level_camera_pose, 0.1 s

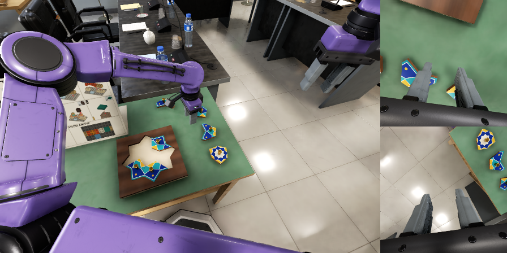R 318 243 306, 0 100 0, -98 0 17, 40. L 2 492 408, 0 100 0, -41 0 91, 40. Base. Camera 574, 0 81 59, 100 0 0
R579561327500600500402500517040 L500623352500600500459500591040 B500500500

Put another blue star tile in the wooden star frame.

L489624365500600500420500560040
